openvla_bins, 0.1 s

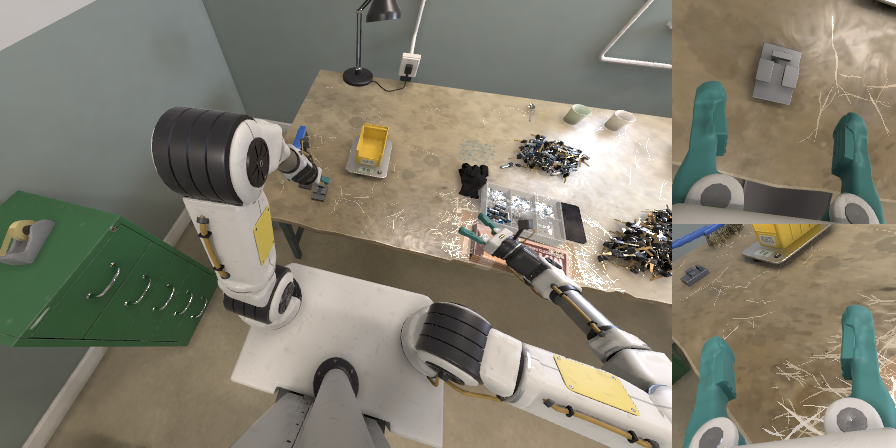R 407 0 665, -54 -63 56, 83 -48 27, 72. L -73 -150 734, 13 -5 99, 97 21 -11, 72. Camera 716, 0 -48 -88

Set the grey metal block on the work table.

done
